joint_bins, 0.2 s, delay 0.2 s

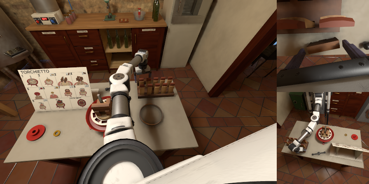R joints 3 81 92 40 90 89 141, 846 -271 58, -13 2 -99, 7 100 1, 110. Torso joints 687. Base. Camera 242 -25 693, 60 -21 -77, -33 -95 0

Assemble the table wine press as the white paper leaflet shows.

128 127 128 127 128 128 129 162 128 128 128 128
